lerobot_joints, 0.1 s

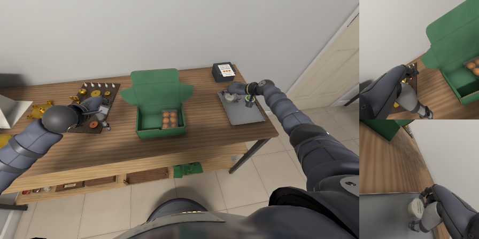R joints 39 39 -31 47 92 -46 -79, 664 -406 827, 29 -4 -96, 67 72 17, 46, tips 15 5 124, 15 88 125, 6 44 74, -10 40 66, -22 39 59. L joints 30 53 -41 123 28 -68 56, 526 211 980, 17 -14 -98, -98 0 -17, 96, tips 15 12 123, 21 -104 125, 4 -107 125, -12 -107 122, -28 -104 102. Torso joints 762. Base. Head -10 55. Camera 121 -13 1462, 56 -10 -82, -17 -98 0
{"right_j1.pos": 39.5, "right_j2.pos": 39.3, "right_j3.pos": -31.1, "right_j4.pos": 47.2, "right_j5.pos": 91.6, "right_j6.pos": -46.2, "right_j7.pos": -79.3, "right_grip.pos": 48, "right_thumb_x.pos": 14.9, "right_thumb_y.pos": 5.0, "right_thumb_z.pos": 124.4, "right_index_x.pos": 15.0, "right_index_y.pos": 88.0, "right_index_z.pos": 124.9, "right_middle_x.pos": 6.2, "right_middle_y.pos": 43.7, "right_middle_z.pos": 74.2, "right_ring_x.pos": -10.0, "right_ring_y.pos": 40.0, "right_ring_z.pos": 65.8, "right_little_x.pos": -21.6, "right_little_y.pos": 39.2, "right_little_z.pos": 59.4, "left_j1.pos": 30.4, "left_j2.pos": 53.2, "left_j3.pos": -40.9, "left_j4.pos": 123.3, "left_j5.pos": 28.1, "left_j6.pos": -68.2, "left_j7.pos": 56.5, "left_grip.pos": 100, "left_thumb_x.pos": 15.3, "left_thumb_y.pos": 12.4, "left_thumb_z.pos": 122.6, "left_index_x.pos": 20.9, "left_index_y.pos": -104.1, "left_index_z.pos": 124.8, "left_middle_x.pos": 3.8, "left_middle_y.pos": -106.7, "left_middle_z.pos": 125.2, "left_ring_x.pos": -12.3, "left_ring_y.pos": -106.9, "left_ring_z.pos": 121.5, "left_little_x.pos": -28.2, "left_little_y.pos": -104.4, "left_little_z.pos": 102.1, "t1.pos": 761.7, "forward.pos": 0.0, "left.pos": 0.0, "turn_left.pos": 0.0, "pan.pos": -10.0, "tilt.pos": 55.1}

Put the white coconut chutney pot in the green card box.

{"right_j1.pos": 39.5, "right_j2.pos": 39.3, "right_j3.pos": -31.1, "right_j4.pos": 47.1, "right_j5.pos": 91.6, "right_j6.pos": -46.2, "right_j7.pos": -79.4, "right_grip.pos": 43, "right_thumb_x.pos": 14.9, "right_thumb_y.pos": 10.0, "right_thumb_z.pos": 124.4, "right_index_x.pos": 15.0, "right_index_y.pos": 81.0, "right_index_z.pos": 124.9, "right_middle_x.pos": 6.1, "right_middle_y.pos": 43.7, "right_middle_z.pos": 74.8, "right_ring_x.pos": -10.1, "right_ring_y.pos": 40.0, "right_ring_z.pos": 65.8, "right_little_x.pos": -21.4, "right_little_y.pos": 39.2, "right_little_z.pos": 59.5, "left_j1.pos": 30.4, "left_j2.pos": 53.2, "left_j3.pos": -40.9, "left_j4.pos": 123.3, "left_j5.pos": 28.0, "left_j6.pos": -68.2, "left_j7.pos": 56.5, "left_grip.pos": 100, "left_thumb_x.pos": 15.3, "left_thumb_y.pos": 11.6, "left_thumb_z.pos": 123.4, "left_index_x.pos": 21.1, "left_index_y.pos": -105.4, "left_index_z.pos": 123.7, "left_middle_x.pos": 4.0, "left_middle_y.pos": -107.2, "left_middle_z.pos": 125.3, "left_ring_x.pos": -12.4, "left_ring_y.pos": -107.2, "left_ring_z.pos": 121.6, "left_little_x.pos": -28.2, "left_little_y.pos": -104.1, "left_little_z.pos": 102.0, "t1.pos": 761.7, "forward.pos": 0.2, "left.pos": 0.0, "turn_left.pos": 0.0, "pan.pos": -10.0, "tilt.pos": 55.1}
